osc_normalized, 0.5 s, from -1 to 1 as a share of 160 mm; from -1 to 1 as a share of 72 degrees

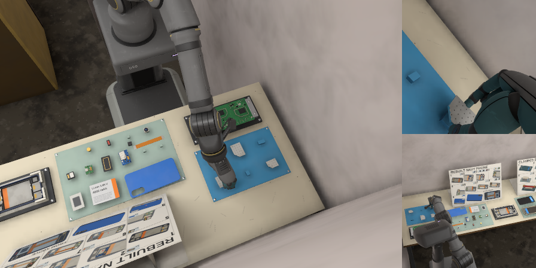R 632 90 41, 1 0 -100, 99 12 1, 17, tips 13 19 105, 12 60 105, 5 37 54. Base. Camera 789 -75 879, -34 17 -93, 36 93 4

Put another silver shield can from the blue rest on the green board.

[-0.113, 0.087, 0.096, -0.013, -0.089, 0.396, 0.96, 0.000, 0.000, 0.000, 0.000, 0.000, 0.000, 0.000, 0.000, 0.000, 0.000, 0.000, 0.000]
